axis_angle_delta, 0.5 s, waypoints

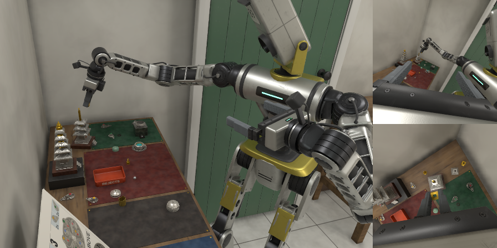R 370 -676 203, 22 -26 -94, -76 -65 0, 17. L 420 88 441, -25 -97 -7, -96 24 12, 110. Base. Camera 1032 393 750, -69 -56 -46, -65 76 6

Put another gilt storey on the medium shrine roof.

right position: 2.4 -2.7 -0.6; rotation: 0.08 0.86 -0.50 1.1; gripper: 0.9
base: 0.0 0.0 0.0
